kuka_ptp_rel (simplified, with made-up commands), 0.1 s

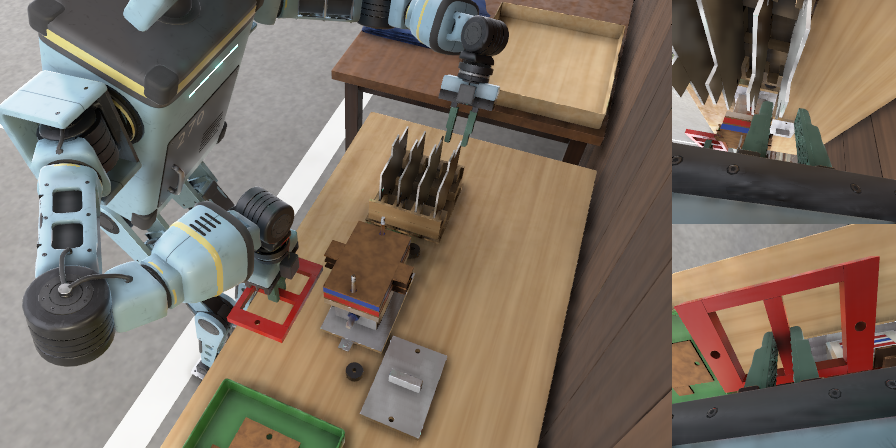R joints 116 57 -106 130 -97 80 -105, 371 -237 130, -1 -1 -100, 2 100 -1, 15. L joints 92 42 -60 80 99 -85 -57, 577 208 199, 0 -53 -85, 100 -1 0, 24. Torso joints 440. Base. Camera 714 -720 1005, -27 59 -77, 92 39 -2

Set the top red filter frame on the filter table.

R: PTP_REL {A1 -2.08, A2 -0.93, A3 -2.66, A4 -1.54, A5 -3.49, A6 -2.95, A7 0.44}
R: GRIP(0.4)
L: PTP_REL {A1 0.05, A2 0.02, A3 0.02, A4 0.08, A5 0.00, A6 -0.02, A7 0.07}
